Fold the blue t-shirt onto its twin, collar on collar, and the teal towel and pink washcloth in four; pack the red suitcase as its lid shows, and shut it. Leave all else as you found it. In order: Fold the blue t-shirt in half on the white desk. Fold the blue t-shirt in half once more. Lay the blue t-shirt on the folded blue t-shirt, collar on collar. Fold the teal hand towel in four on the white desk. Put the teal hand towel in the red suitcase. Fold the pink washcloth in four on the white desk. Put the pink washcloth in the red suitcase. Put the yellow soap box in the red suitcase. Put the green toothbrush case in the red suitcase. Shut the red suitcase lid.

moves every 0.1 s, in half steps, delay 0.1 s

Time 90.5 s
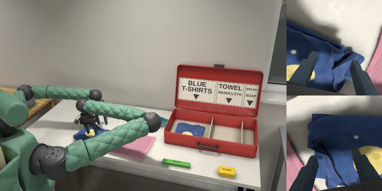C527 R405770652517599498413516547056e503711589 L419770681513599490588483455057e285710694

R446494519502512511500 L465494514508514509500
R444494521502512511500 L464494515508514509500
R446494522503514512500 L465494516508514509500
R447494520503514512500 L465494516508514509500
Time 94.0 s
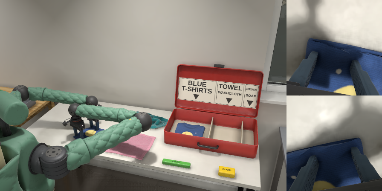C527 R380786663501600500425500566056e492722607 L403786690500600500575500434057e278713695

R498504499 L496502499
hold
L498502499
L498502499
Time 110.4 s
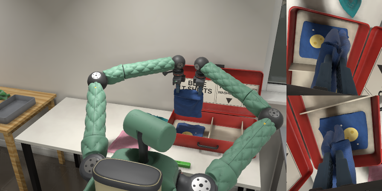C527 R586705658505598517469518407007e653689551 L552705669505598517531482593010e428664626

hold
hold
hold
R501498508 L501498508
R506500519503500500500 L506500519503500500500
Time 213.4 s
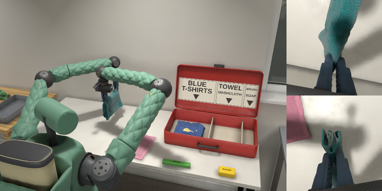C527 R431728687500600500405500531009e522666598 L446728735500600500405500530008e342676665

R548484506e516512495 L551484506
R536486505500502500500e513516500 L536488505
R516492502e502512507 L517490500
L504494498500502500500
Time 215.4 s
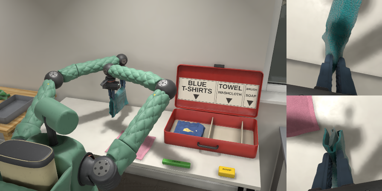C527 R440726689500600500405500531009e525666595 L456726737500600500405500531008e351676664

hold
hold
hold
hold
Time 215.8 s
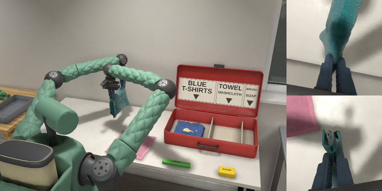C527 R440726689500600500405500531009e525666595 L456726737500600500405500531008e351676664

hold
hold
hold
hold
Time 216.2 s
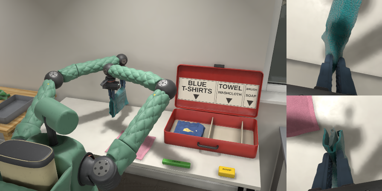C527 R440726689500600500405500531009e525666595 L456726737500600500405500532008e351676664

hold
hold
B500497500
B500491500
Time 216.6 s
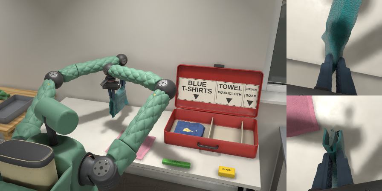C527 R440726689500600500405500531009e526666595 L456726737500600500405500532008e351676664

B500484500
B500477500
B500471500
B500465500
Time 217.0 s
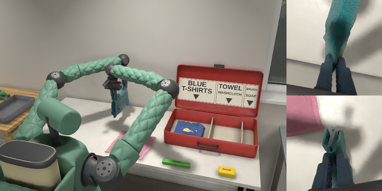C527 R447726687500600500405500531009e534666592 L463726734500600500405500532008e360676661

B500459500
B500453501
R502496497 B500450500
B500444500
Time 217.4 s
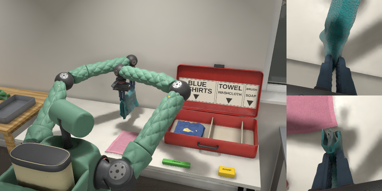C527 R463726681500600500405500531009e551666586 L479726729500600500405500531008e377676655

B500441500
B500438500
B500434499
B500431499
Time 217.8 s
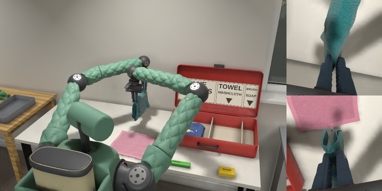C527 R487726673500600500405500531009e576666578 L502726721500600500405500531008e401676647

B500431500
B500429500
B500429500
B500428500
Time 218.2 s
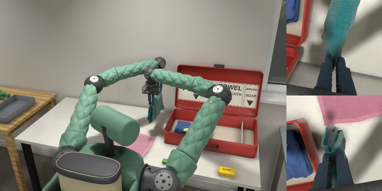C527 R514726664500600500405500531009e603666569 L530726712500600500405500531008e429676638

B500429500
B500431500
B500434500
B500435499
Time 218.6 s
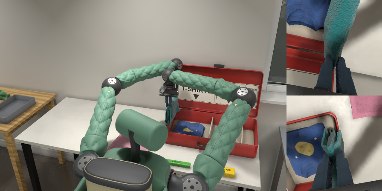C527 R542726655500600500405500531009e630666560 L558726702500600500405500531008e456676629

B500440500
B501444500
B501447500
B500451500
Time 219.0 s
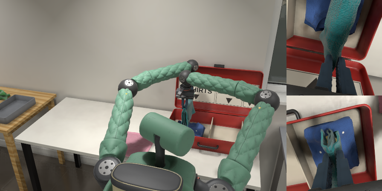C527 R565726647500600500405500531009e653666552 L581726695500600500405500531008e479676621

B500456500
B500462500
B500469500
B500474500
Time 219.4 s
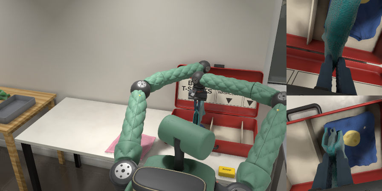C527 R582726642500600500405500531009e668666547 L598726689500600500405500531008e494676616

B500481500
B500487500
B500494500
hold
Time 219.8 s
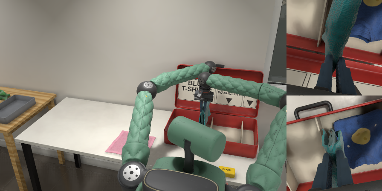C527 R589726639500600500405500531009e674666545 L605726687500600500405500531008e500676614

hold
hold
hold
hold
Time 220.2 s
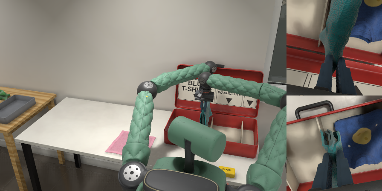C527 R589726639500600500405500531009e674666545 L605726687500600500405500531008e500676614

hold
hold
hold
hold
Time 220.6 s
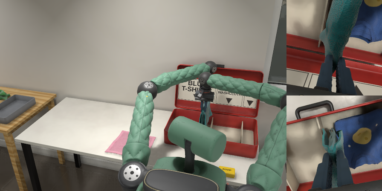C527 R589726639500600500405500531009e674666545 L605726687500600500405500531008e500676614

hold
hold
hold
hold
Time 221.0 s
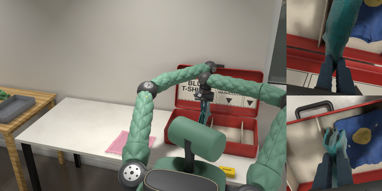C527 R589726639500600500405500531009e674666545 L605726687500600500405500531008e500676614

hold
hold
hold
hold
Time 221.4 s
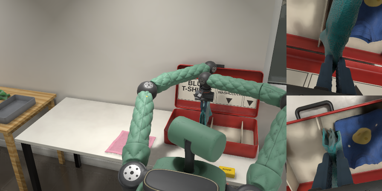C527 R589726639500600500405500531009e674666545 L605726687500600500405500531008e500676614

hold
hold
hold
hold
